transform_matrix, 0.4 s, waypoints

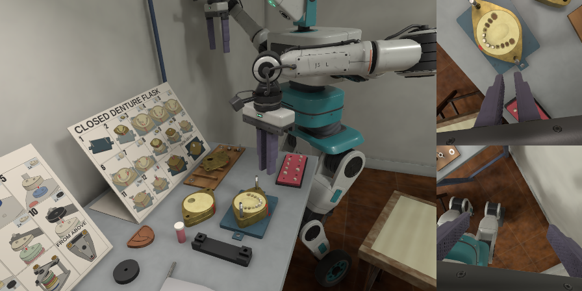R 310 -230 336, 0 0 -100, 0 -100 0, 128. L 454 340 107, 1 0 -100, 21 -98 0, 17. Base. Camera 786 852 497, -32 -83 -46, -91 41 -9
right matrix: 1.000 0.000 -0.001 0.310 0.000 -1.000 0.000 -0.230 -0.001 0.000 -1.000 0.336; gripper: 0.128
left matrix: 0.978 0.209 0.013 0.454 0.209 -0.978 0.003 0.340 0.014 0.000 -1.000 0.107; gripper: 0.017
base: 0.000 0.000 0.000

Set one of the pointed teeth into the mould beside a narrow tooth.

right matrix: 1.000 0.000 0.000 0.310 0.000 -1.000 0.000 -0.230 0.000 0.000 -1.000 0.336
left matrix: 0.801 0.598 -0.001 0.344 0.598 -0.801 0.003 0.265 0.001 -0.003 -1.000 0.090
